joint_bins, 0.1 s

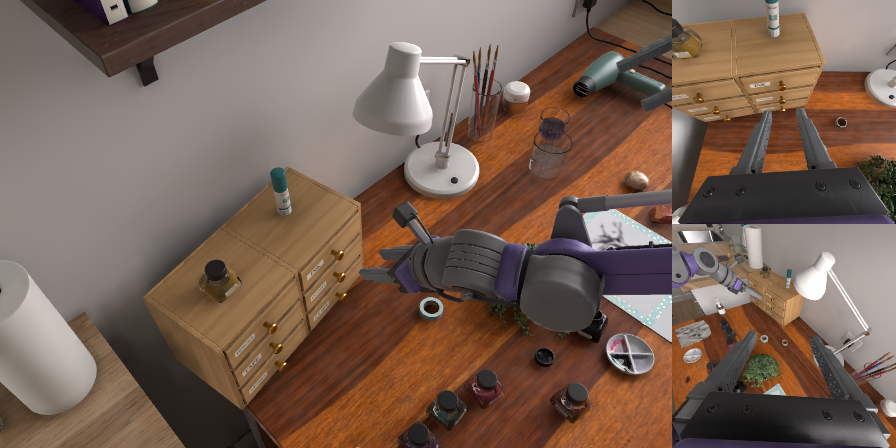R joints 11 -24 82 65 62 94, 392 -62 423, 54 70 -47, 79 -61 1, 80. L joints 23 5 111 29 41 149, 532 340 224, 72 0 -69, 7 -99 7, 36. Torso joints 262. Camera 130 732 979, 51 -40 -76, -67 -74 -6

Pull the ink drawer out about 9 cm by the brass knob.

128 128 128 128 128 128 255 124 133 131 117 125 143 115 128
